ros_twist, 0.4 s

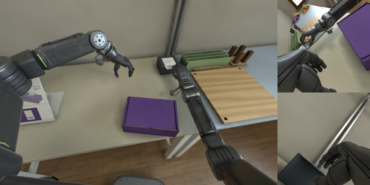R 712 -150 897, 82 21 -53, 52 13 85, 24, tips 13 21 104, 18 58 105, 4 58 105, -10 58 102, -23 60 91. L 570 125 968, -1 5 -100, -26 96 5, 48, tips 12 -9 105, 18 -69 105, 4 -70 105, -10 -70 102, -23 -72 92. Base. Head 5 50. Camera 130 7 1378, 63 6 -77, 10 -100 0

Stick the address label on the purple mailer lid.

right_twist: {linear: {x: 0.048, y: 0.010, z: -0.001}, angular: {x: 0.00, y: 0.00, z: -0.02}}
right_gripper: {position: 0.017}
right_thumb: {thumb_x: 0.000, thumb_y: 0.016, thumb_z: -0.003}
right_index: {index_x: 0.000, index_y: -0.009, index_z: -0.003}
right_middle: {middle_x: 0.000, middle_y: -0.005, middle_z: -0.003}
right_ring: {ring_x: 0.000, ring_y: -0.015, ring_z: 0.000}
right_little: {little_x: 0.000, little_y: -0.017, little_z: 0.000}
left_twist: {linear: {x: 0.000, y: 0.000, z: 0.000}, angular: {x: 0.00, y: 0.00, z: 0.00}}
left_gripper: {position: 0.047}
left_thumb: {thumb_x: 0.000, thumb_y: 0.000, thumb_z: 0.000}
left_index: {index_x: 0.000, index_y: 0.000, index_z: 0.000}
left_middle: {middle_x: 0.000, middle_y: 0.000, middle_z: 0.000}
left_ring: {ring_x: 0.000, ring_y: 0.000, ring_z: 0.000}
left_little: {little_x: 0.000, little_y: 0.000, little_z: 0.000}
cmd_vel: {linear: {x: 0.000, y: 0.000}, angular: {z: 0.000}}
head: {pan: 0.00, tilt: 0.00}
